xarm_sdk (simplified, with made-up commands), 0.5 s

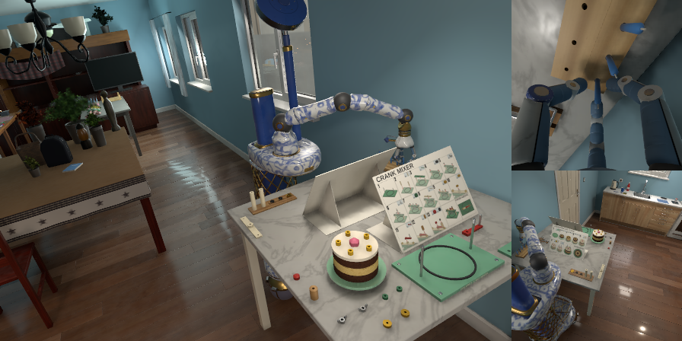R 439 497 55, -1 0 -100, 2 100 0, 30, tips 0 -23 146, 20 11 146, -20 12 146. Base. Camera 1644 -820 876, -85 33 -41, 42 89 -16
arm.set_servo_cartesian([438.6, 496.7, 54.8, 179.9, -0.3, 178.8])
arm.set_gripper_position(177)
arm.move_thumb(0.0, -22.8, 146.3)
arm.move_index(19.9, 11.2, 146.5)
arm.move_middle(-19.5, 11.5, 146.1)
base.move(0.0, 0.0, 0.0)

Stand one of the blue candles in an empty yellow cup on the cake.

arm.set_servo_cartesian([438.7, 497.0, 54.0, 179.8, -0.3, 178.8])
arm.set_gripper_position(124)
arm.move_thumb(0.0, -18.7, 146.3)
arm.move_index(15.8, 9.2, 146.4)
arm.move_middle(-16.5, 9.5, 146.1)
base.move(0.0, -0.1, 0.0)
